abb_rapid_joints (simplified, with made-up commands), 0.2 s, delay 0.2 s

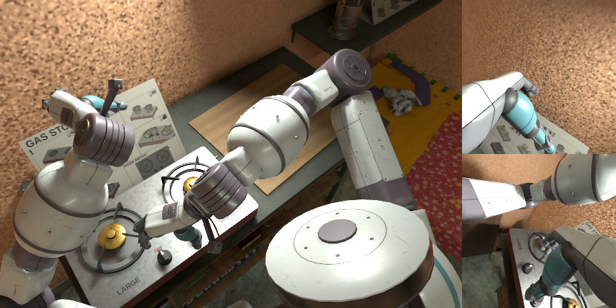R joints 147 14 -79 128 -96 70 -118, 410 225 212, 0 -1 -100, 50 87 -1, 99, tips 21 -1 153, 30 118 155, 6 118 155. L joints 113 52 -33 124 42 -106 109, 737 280 412, 70 -38 -61, -55 -83 -11, 119, tips 21 13 152, 30 -130 154, 6 -130 154. Torso joints 291. Camera 64 254 1013, 52 -27 -81, -44 -90 2
T_ROB_R: MoveAbsJ [146.6,14.3,-78.9,128.4,-95.8,70.4,-118.4], v10, fine, tool0;
T_ROB_R: g_MoveTo 98.8;
T_ROB_R: Set_thumb [21.2,-1.4,153.3];
T_ROB_R: Set_index [29.8,117.8,154.5];
T_ROB_R: Set_middle [6.0,117.8,154.8];
T_ROB_L: MoveAbsJ [112.8,51.7,-32.8,123.7,42.1,-106.3,109.5], v10, fine, tool0;
T_ROB_L: g_MoveTo 119.0;
T_ROB_L: Set_thumb [21.4,13.5,151.9];
T_ROB_L: Set_index [29.9,-129.6,153.6];
T_ROB_L: Set_middle [5.8,-130.1,154.5];
Set_torso [290.6];

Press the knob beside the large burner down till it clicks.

T_ROB_R: MoveAbsJ [149.6,19.2,-73.9,133.3,-88.9,72.4,-117.8], v150, fine, tool0;
T_ROB_R: g_MoveTo 119.0;
T_ROB_R: Set_thumb [21.1,-14.2,152.3];
T_ROB_R: Set_index [29.8,129.5,153.9];
T_ROB_R: Set_middle [6.0,130.4,154.9];
T_ROB_L: MoveAbsJ [112.8,51.7,-32.8,123.6,42.1,-106.3,109.5], v10, fine, tool0;
